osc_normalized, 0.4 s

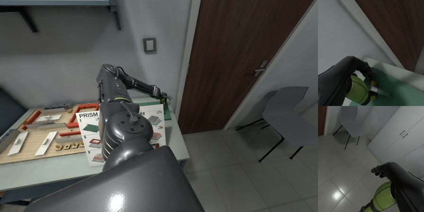R 330 -378 1211, 0 0 -100, 100 1 0, 96, tips 15 -12 123, 21 106 124, 4 106 125, -13 107 122, -28 104 102. L 358 667 845, 6 7 -100, -76 -65 -9, 26, tips 15 -25 124, 24 -65 125, 6 -65 126, -10 -40 64, -21 -39 58. Base. Head 66 43. Camera 54 77 1432, 30 67 -68, 91 -41 0

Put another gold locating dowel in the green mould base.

[0.000, 0.000, 0.000, 0.000, 0.000, 0.000, -1.00, 0.000, 0.000, 0.000, 0.000, 0.000, 0.000, 0.000, 0.000, 0.000, 0.000, 0.000, 0.000, 0.000, 0.000, 0.000, -0.004, -0.005, 0.303, 0.000, 0.000, 0.000, 0.53, 0.001, -0.021, 0.006, 0.000, 0.000, 0.000, 0.000, 0.000, 0.000, 0.000, -0.001, 0.006, -0.002, 0.002, 0.013, 0.000, 0.000, 0.000, 0.000, 0.000]
